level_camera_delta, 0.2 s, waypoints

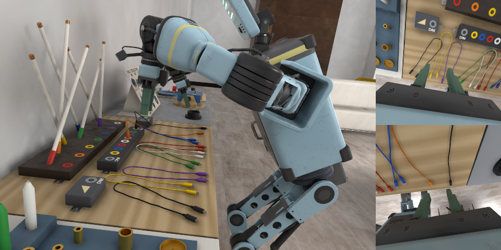R 23 276 1365, 41 91 2, -6 1 100, 39. L -100 177 758, -9 100 0, 7 1 100, 42. Base. Camera 421, 2 27 96, 100 -9 0

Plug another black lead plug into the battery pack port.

R532509523502498482500 L500500500 B500500500
